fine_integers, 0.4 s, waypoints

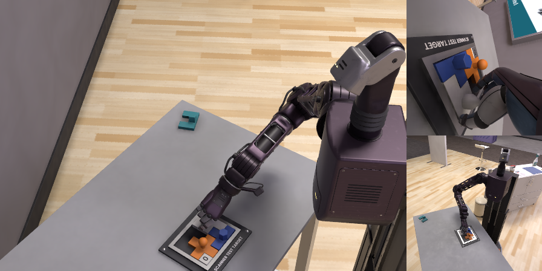R 380 -131 34, 46 -16 -87, 33 94 1, 29, tips 12 11 104, 12 69 105, 6 36 62, -8 34 53, -18 33 49. Base. Camera 280 820 1282, 8 -72 -69, -99 -10 -1
38045,-13065,3371,4449,26019,-1077,2932,1248,1063,10449,1229,6871,10487,566,3640,6155,-850,3403,5282,-1784,3302,4875,0,0,0

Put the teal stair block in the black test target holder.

40362,-25275,7113,9673,24430,-2556,2830,1221,1069,10451,1265,6745,10495,567,3648,6154,-849,3398,5551,-1752,3313,4922,-14,-8,-1
